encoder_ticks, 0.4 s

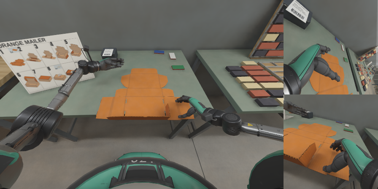R joints 3 92 -45 133 -30 -21 136, 372 -209 875, 20 51 -84, 98 -2 22, 75, tips 15 2 125, 21 91 126, 4 93 126, -12 92 122, -28 94 107. L joints 47 26 -27 55 106 -51 22, 663 138 969, -1 -99 -12, -96 -3 29, 96, tips 15 12 123, 21 -105 124, 4 -106 125, -13 -107 122, -28 -104 102. Torso joints 292. Base. Head 0 48. Camera 111 0 1340, 61 0 -79, 0 -100 0
2088,3098,1535,3561,1710,1814,3593,75,15,2,125,21,91,126,4,93,126,-12,92,122,-28,94,107,2579,2347,1745,2678,3257,1468,2302,96,15,12,123,21,-105,124,4,-106,125,-13,-107,122,-28,-104,102,292,0,0,2048,2048,2593

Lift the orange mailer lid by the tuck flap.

2084,3087,1530,3553,1690,1813,3600,59,15,10,125,21,87,126,4,89,126,-12,92,122,-27,93,108,2581,2343,1746,2671,3257,1467,2297,96,15,11,124,21,-105,124,4,-106,125,-13,-107,122,-28,-104,102,292,0,0,2048,2047,2593
